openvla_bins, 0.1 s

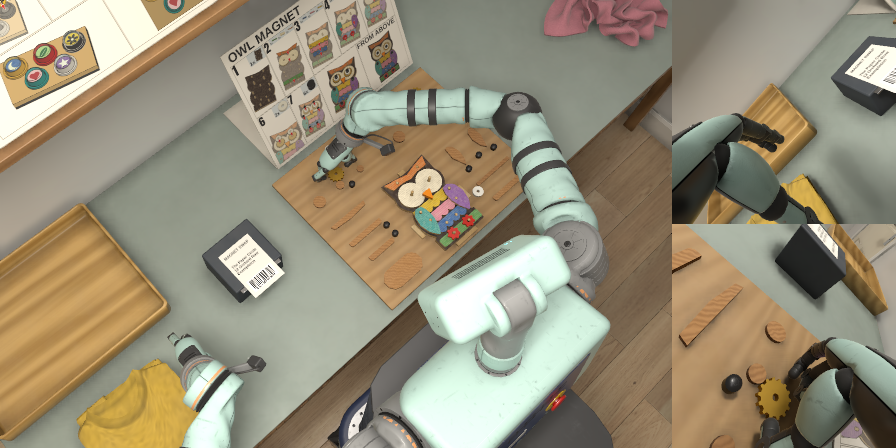R 0 -112 1573, 8 32 94, -86 49 -10, 29, tips 12 10 91, 13 69 91, 6 36 62. L -236 236 1238, -1 38 93, 67 69 -27, 81, tips 13 10 103, 18 -89 104, 3 -90 105. Base. Camera 1431, 2 -38 -93

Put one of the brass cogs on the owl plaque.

128 129 130 128 128 128 93 128 128 128 128 128 128 128 128 128 128 128 128 128 128 128 255 128 128 128 128 128 128 128 128 128 128 128 128
